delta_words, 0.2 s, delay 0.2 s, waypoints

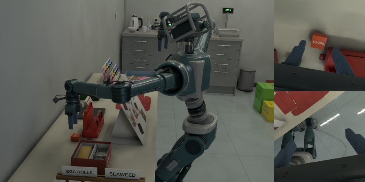R 188 380 2143, 0 100 0, 41 0 91, 110. L -302 683 1531, 0 100 0, 14 0 99, 59. Base. Camera 774, 1 31 95, 100 -4 0

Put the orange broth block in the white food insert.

L left 1 down 20 away 1 tipaway 0 B500500500
